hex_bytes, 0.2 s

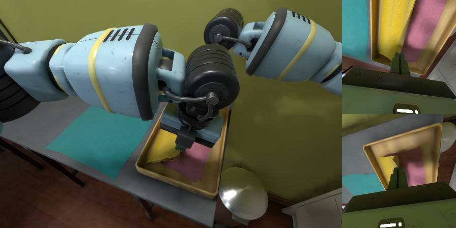R 84 335 359, -14 99 5, 93 14 -34, 2. L 25 336 191, -14 99 5, 93 15 -33, 2. Base. Head -3 49. Camera 416, 0 75 66, 100 0 0

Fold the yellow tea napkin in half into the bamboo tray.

80088683E8488027FEFFF7FC88083C8548037FEF42800800800800800
